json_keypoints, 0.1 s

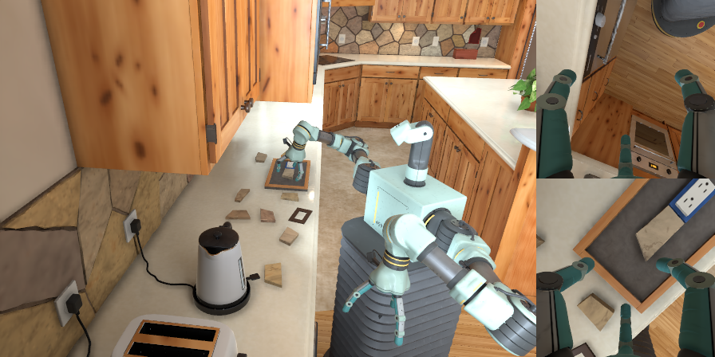R 158 -664 85, 9 -33 -94, -96 23 -17, 97, tips 0 -57 146, 49 28 146, -49 28 147. L 363 319 148, 17 5 -98, -89 -42 -18, 142, tips 0 82 147, 71 -41 147, -71 -41 147. Base. Camera 901 911 891, -33 -83 -44, -93 37 1
{"right": {"points": [147.0, -624.3, 198.1, 213.8, -677.5, 95.5, 101.8, -650.6, 75.3], "thumb": [0.0, -56.9, 146.4], "index": [48.5, 28.1, 146.4], "middle": [-48.9, 28.4, 146.9]}, "left": {"points": [342.2, 312.7, 265.7, 291.1, 284.8, 133.1, 435.0, 353.4, 162.3], "thumb": [0.0, 82.0, 146.6], "index": [71.1, -41.0, 146.6], "middle": [-71.1, -41.0, 146.5]}, "base": [0.0, 0.0, 0.000]}

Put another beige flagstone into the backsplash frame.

{"right": {"points": [161.3, -587.5, 197.9, 214.5, -660.9, 99.7, 131.1, -584.3, 67.7], "thumb": [0.0, -56.6, 146.4], "index": [48.5, 28.4, 146.4], "middle": [-49.8, 28.8, 146.8]}, "left": {"points": [341.8, 313.0, 265.7, 290.6, 284.9, 133.2, 434.6, 353.6, 162.2], "index": [71.1, -41.0, 146.5]}}
